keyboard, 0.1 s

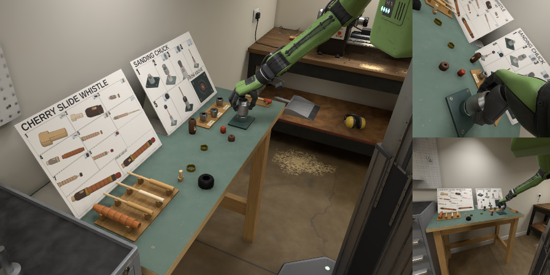R 157 669 1242, -5 97 23, -100 -3 -7, 42, tips 15 15 124, 24 72 126, 6 71 126, -10 40 66. Base. Camera 741, 1 55 84, 100 -2 0

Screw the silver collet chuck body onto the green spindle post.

> d1 k1 e12 x18 thumb 2 12 -4 index -1 -5 -2 middle -1 -5 -2
